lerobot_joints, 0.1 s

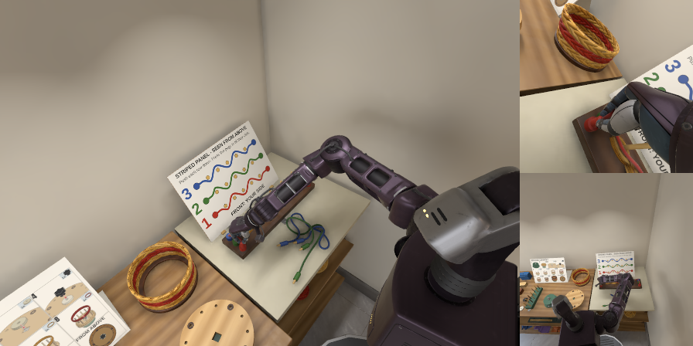R joints 89 36 -119 94 46 -37 67, 562 -95 76, 1 1 -100, 94 35 1, 0, tips 12 29 104, 13 47 106, 6 36 60, -8 34 53, -18 34 48. Torso joints 651. Base. Camera 155 301 908, 43 -59 -68, -84 -53 -8
{"j1.pos": 88.5, "j2.pos": 35.6, "j3.pos": -118.8, "j4.pos": 93.7, "j5.pos": 46.5, "j6.pos": -36.5, "j7.pos": 66.6, "grip.pos": 0, "thumb_x.pos": 12.1, "thumb_y.pos": 29.4, "thumb_z.pos": 104.4, "index_x.pos": 13.4, "index_y.pos": 47.3, "index_z.pos": 105.9, "middle_x.pos": 5.7, "middle_y.pos": 36.2, "middle_z.pos": 60.0, "ring_x.pos": -8.3, "ring_y.pos": 33.6, "ring_z.pos": 53.0, "little_x.pos": -18.3, "little_y.pos": 33.5, "little_z.pos": 47.8, "t1.pos": 650.9, "forward.pos": 0.0, "left.pos": 0.0, "turn_left.pos": 0.0}

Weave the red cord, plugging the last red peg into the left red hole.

{"j1.pos": 87.8, "j2.pos": 35.4, "j3.pos": -119.1, "j4.pos": 93.2, "j5.pos": 46.5, "j6.pos": -36.2, "j7.pos": 66.4, "grip.pos": 0, "thumb_x.pos": 13.6, "thumb_y.pos": 38.0, "thumb_z.pos": 101.8, "index_x.pos": 14.7, "index_y.pos": 38.6, "index_z.pos": 102.9, "middle_x.pos": 5.7, "middle_y.pos": 36.2, "middle_z.pos": 58.9, "ring_x.pos": -8.3, "ring_y.pos": 34.6, "ring_z.pos": 52.0, "little_x.pos": -18.1, "little_y.pos": 33.1, "little_z.pos": 48.3, "t1.pos": 650.0, "forward.pos": -0.1, "left.pos": 0.1, "turn_left.pos": 0.0}
